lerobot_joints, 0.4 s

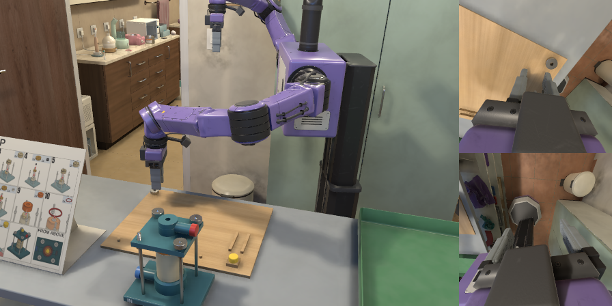R joints 158 56 60 116 88 127 -171, 360 -225 399, 0 0 -100, 0 -100 0, 94. L joints 89 57 79 100 -65 -94 71, 514 272 72, 1 0 -100, 0 -100 0, 33. Torso joints 791. Base. Camera 290 1385 676, 1 -91 -41, -100 -2 3
{"right_j1.pos": 157.9, "right_j2.pos": 56.4, "right_j3.pos": 59.6, "right_j4.pos": 115.7, "right_j5.pos": 87.7, "right_j6.pos": 127.4, "right_j7.pos": -171.4, "right_grip.pos": 100, "left_j1.pos": 89.1, "left_j2.pos": 56.9, "left_j3.pos": 79.1, "left_j4.pos": 99.5, "left_j5.pos": -64.9, "left_j6.pos": -93.6, "left_j7.pos": 71.0, "left_grip.pos": 35, "t1.pos": 790.9, "forward.pos": 0.0, "left.pos": 0.0, "turn_left.pos": 0.0}

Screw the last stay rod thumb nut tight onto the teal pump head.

{"right_j1.pos": 157.9, "right_j2.pos": 56.4, "right_j3.pos": 59.7, "right_j4.pos": 115.7, "right_j5.pos": 87.7, "right_j6.pos": 127.4, "right_j7.pos": -171.3, "right_grip.pos": 100, "left_j1.pos": 89.1, "left_j2.pos": 56.9, "left_j3.pos": 79.1, "left_j4.pos": 99.5, "left_j5.pos": -64.9, "left_j6.pos": -93.6, "left_j7.pos": 71.0, "left_grip.pos": 35, "t1.pos": 790.9, "forward.pos": 0.0, "left.pos": 0.0, "turn_left.pos": -1.8}
